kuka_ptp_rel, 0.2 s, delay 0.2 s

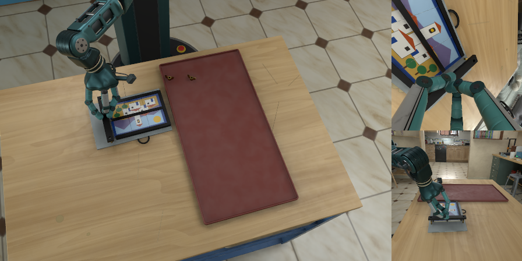R joints 65 24 68 25 -103 4, 367 -402 57, 51 -30 -81, 15 -89 42, 12, tips 0 -11 152, -13 -7 138, -15 9 153. Torso joints 730. Base. Camera 907 -517 1028, -32 29 -90, 58 81 5

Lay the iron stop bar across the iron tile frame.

PTP_REL {A1 -0.12, A2 -0.45, A3 0.63, A4 -0.15, A5 0.25, A6 0.01}
GRIP(0.0)
